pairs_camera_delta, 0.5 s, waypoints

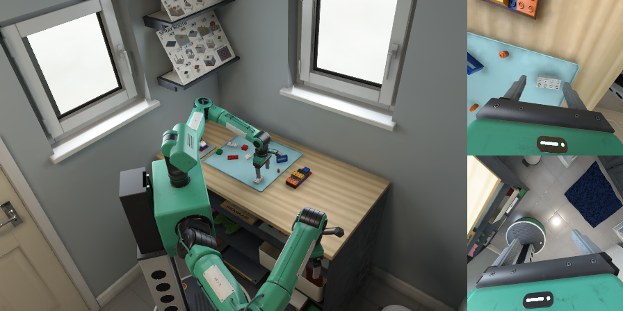R 263 366 1283, 8 78 62, 20 60 -78, 110. L 157 85 1973, 9 78 62, -58 55 -60, 77. Base. Camera 1374, -8 -78 -62

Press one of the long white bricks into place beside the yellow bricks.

R: position x=+1 y=+1 z=+0 | L: position x=-24 y=+13 z=+14 rotation rx=-0.1 ry=-0.4 rz=+0.3 | base forward=+0 left=+0 turn_left=+0.0
